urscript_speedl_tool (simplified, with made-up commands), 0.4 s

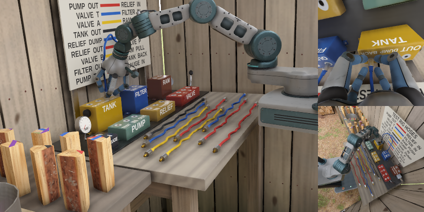R -224 302 1435, -38 88 29, -92 -34 -19, 33, tips 0 -25 157, 26 0 158, 0 27 158, -26 0 157. Base. Camera 445, -2 26 97, 100 7 0

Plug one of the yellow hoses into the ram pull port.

speedl(in_tool([-0.004, -0.061, -0.115, 0.11, 0.37, -0.44]), a=5)
rq_move(202)
set_thumb([0.000, 0.000, 0.000])
set_index([0.000, 0.000, 0.000])
set_middle([0.000, 0.000, 0.000])
set_ring([0.000, 0.000, 0.000])
set_base([0.000, 0.000, 0.000])
